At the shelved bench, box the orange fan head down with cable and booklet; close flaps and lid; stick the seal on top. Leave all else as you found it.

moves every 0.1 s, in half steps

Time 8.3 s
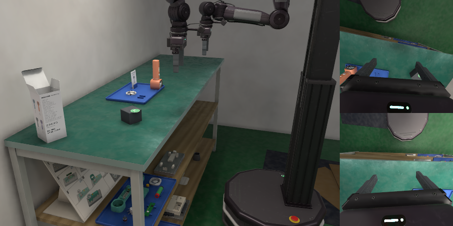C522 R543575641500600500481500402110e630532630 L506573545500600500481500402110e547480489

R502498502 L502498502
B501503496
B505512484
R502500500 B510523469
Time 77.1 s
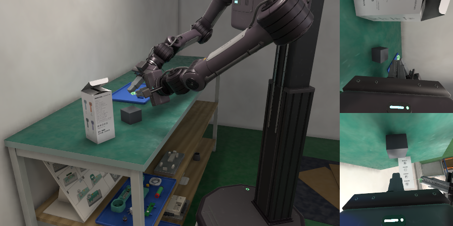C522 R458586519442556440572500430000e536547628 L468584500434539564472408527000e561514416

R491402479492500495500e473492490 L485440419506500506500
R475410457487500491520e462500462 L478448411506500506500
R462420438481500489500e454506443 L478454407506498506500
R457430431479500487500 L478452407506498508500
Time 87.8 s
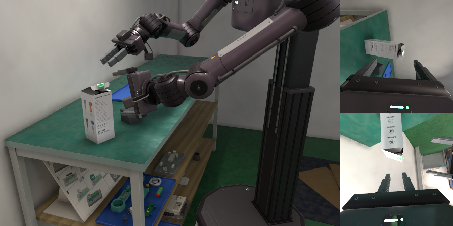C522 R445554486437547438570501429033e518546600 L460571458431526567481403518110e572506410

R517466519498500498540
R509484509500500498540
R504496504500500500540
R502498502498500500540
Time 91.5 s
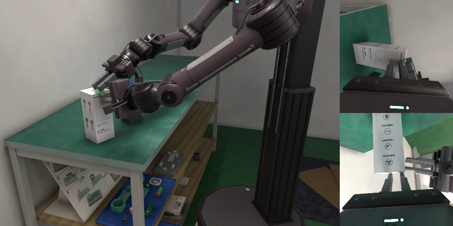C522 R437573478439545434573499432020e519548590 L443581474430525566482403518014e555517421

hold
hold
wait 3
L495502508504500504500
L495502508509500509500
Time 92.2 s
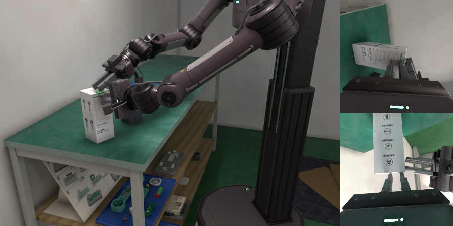C522 R437573478439545434573499432020e519548590 L443581474429524567482403517014e555518422

L495502508511500511500
L495502508511500511500
L495502508511500511500
L495500508511498509500
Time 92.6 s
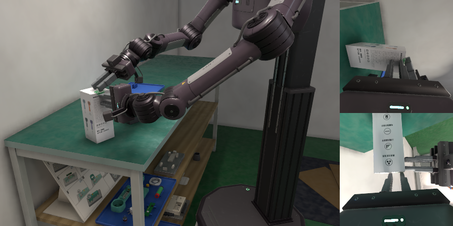C522 R437573478439545434573499432020e519548590 L442581474428510569493401507014e555525425

hold
L496502506500500502500
hold
hold
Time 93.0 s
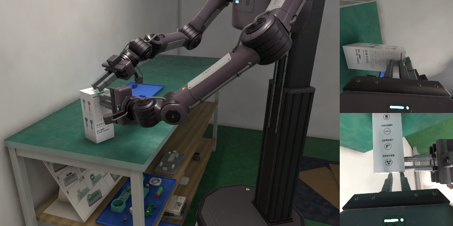C522 R437573478439545434573499432020e519548590 L442581474427506568496400505014e555527427

L498500506500500498500
hold
L504500500
L514500493
L517500489
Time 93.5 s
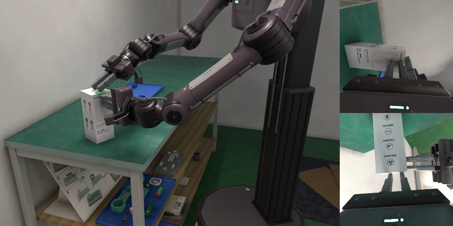C522 R437574478439545434573499432020e519548590 L443581473427507568495400505014e556527426

L517498487
L513498489
hold
hold
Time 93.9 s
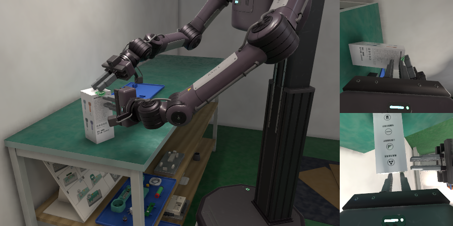C522 R437574478439545435573499432020e519548591 L446581471427507568495400505014e558526424

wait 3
L500500502
hold
hold
L500498502
hold
hold
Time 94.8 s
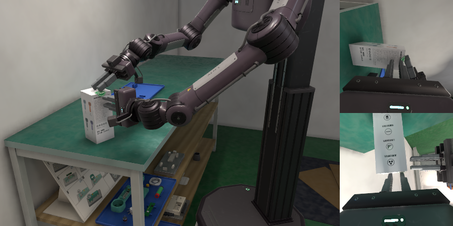C522 R437574478439545435573499432020e519548590 L445581471427507568495400505014e558526424

R502504504 L510498493
R502490504 L519498485
R502470506 L534490470e519486481
R506446508 L546478461500500500540e530472470
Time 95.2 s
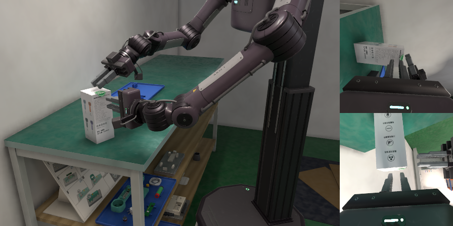C522 R437570478440547435573499432020e518548591 L450580466427507568495400505014e561524421

R517434517e489490515 L551462459500500500540
R526430528502500500540 L550454463500500500540
R528434534500500500540 L536462474500500500540
R528442532500500500540 L521476485500502500540
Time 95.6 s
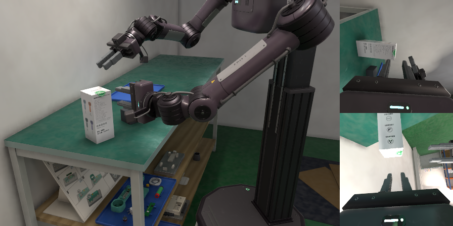C522 R443555484440547435573500432031e518547596 L459572458427507568494400504040e570516414

R519458523500500500540 L510488495500502500540
R511474515500500500540 L502496500500500502540
R506488508500500500540 L500498502500500502540
R504494504500500500540 L502498502500500500540
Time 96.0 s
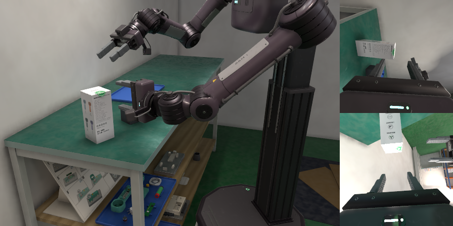C522 R444550486439547436573500431060e519547598 L460572457427507568495400504063e571515413

R502498502500500500540 L502498502500500500540
R502498502500500500540 L502498504498500500533
R502500502500500500540 L502498504
R502498502500500500540 L502498502500500500500
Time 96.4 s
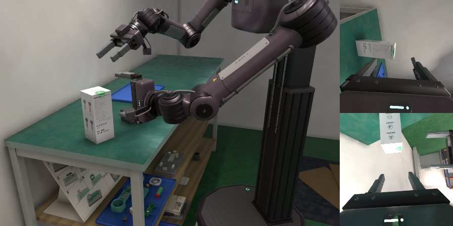C522 R445550486440547436573500431067e519547598 L460571457427507568495400505110e571515413

R502498502500500500540
R502498504498500500529
hold
hold
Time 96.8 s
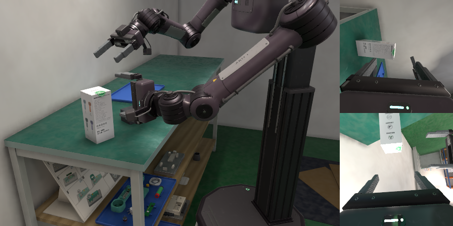C522 R445550486440547436573499431101e519547598 L460572457427507568495400505110e571515413

R500498502
hold
hold
hold
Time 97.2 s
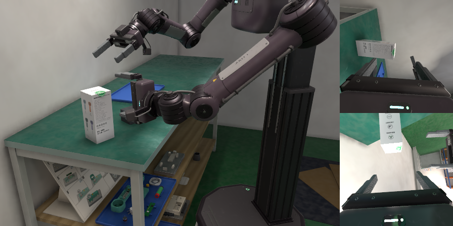C522 R444550486440547436573499431110e519547598 L460572457427507568495400505110e571515413

hold
hold
hold
hold
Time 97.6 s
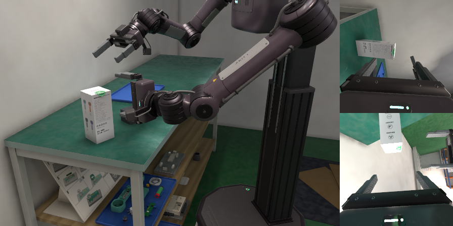C522 R445550486440547436573499431110e519547598 L460572457427507568495400505110e571515413

hold
hold
hold
hold
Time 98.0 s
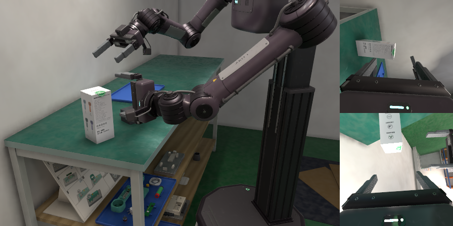C522 R445550486440547436573499431110e519547598 L460572457427507568495400505110e571515413

done
